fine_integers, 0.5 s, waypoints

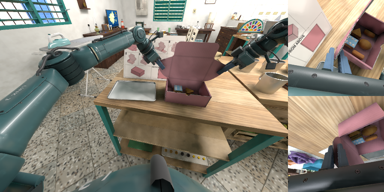R 616 -322 971, 33 39 -86, -86 50 -11, 10. L 647 -26 968, 28 -61 -74, -94 -32 -10, 11. Base. Camera 114 10 1189, 76 9 -64, 12 -99 0
61614,-32151,97093,-13376,22506,2362,1006,64658,-2588,96831,21181,-15847,8979,1091,0,0,0

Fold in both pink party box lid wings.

61599,-32071,97083,-13395,22507,2373,256,64616,-2663,96832,21189,-15841,8989,365,3,-7,0
